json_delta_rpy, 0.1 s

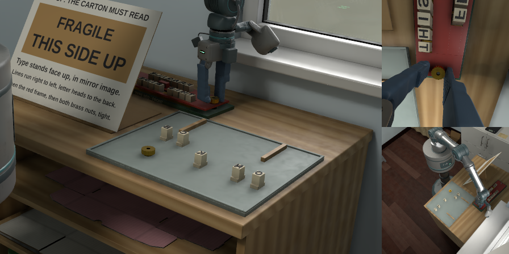R 744 44 41, 0 -1 -100, 100 4 0, 35. Base. Camera -241 -1151 576, 56 74 -37, 81 -58 6

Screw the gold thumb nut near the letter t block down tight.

{"arm": {"position": {"x": -1.5, "y": 3.0, "z": 0.2}, "rotation": {"roll": 0.2, "pitch": 0.0, "yaw": 12.2}}}
